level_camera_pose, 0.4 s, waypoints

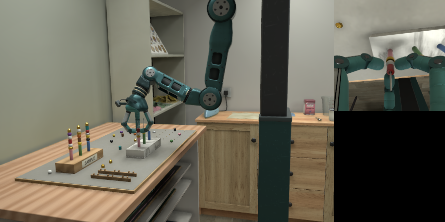R -128 297 1297, 0 100 0, 82 0 58, 21, tips 0 -19 136, 16 9 136, -16 9 136. Base. Camera 405, 0 16 99, 100 3 0
R468574574500600500582500558021t500500500i500500500m500500500 B500500500

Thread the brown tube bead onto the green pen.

R468573574500600500582500558025t500498501i501501500m498501500
